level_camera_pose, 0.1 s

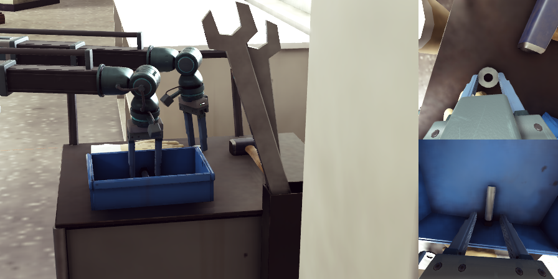R -158 602 1607, -4 99 15, -97 0 -26, 50. L -32 603 1828, 9 99 8, 64 0 -77, 43. Camera 1314, 0 31 95, 100 0 0
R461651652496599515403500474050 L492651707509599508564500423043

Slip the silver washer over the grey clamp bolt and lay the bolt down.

R460651652496599515403500474010 L492651707509599508564500423033
